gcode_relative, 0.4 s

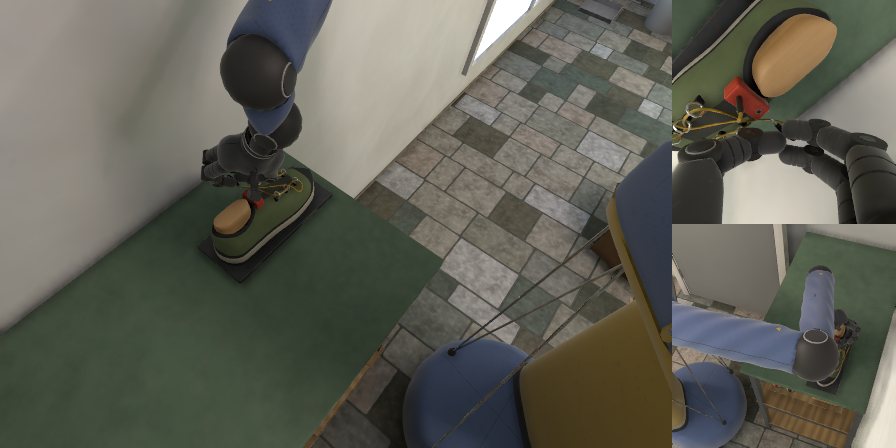R 772 -298 140, 40 -29 -87, 91 20 36, 0, tips 0 -9 158, 15 7 159, -15 5 159. Base. Camera 585 218 792, -2 -54 -84, -100 -4 5

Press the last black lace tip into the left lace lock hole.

G91 G1 X0.8 Y0.2 Z-0.3 A0.0 B0.0 C0.0 S0.2
